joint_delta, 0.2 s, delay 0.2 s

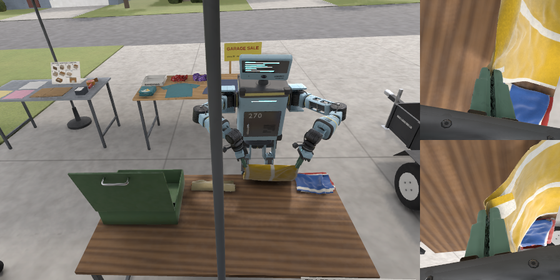R joints 106 37 -100 84 -72 69 -47, 536 -156 279, 8 33 -94, -100 -1 -8, 2. L joints 106 37 -101 85 -74 68 -46, 535 154 267, 8 -32 -94, -100 1 -9, 2. Torso joints 515. Base. Camera 1723 -274 1265, -83 -6 -56, -4 100 -5

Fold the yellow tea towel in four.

R437456500400465433430498 L447455487399476429430498
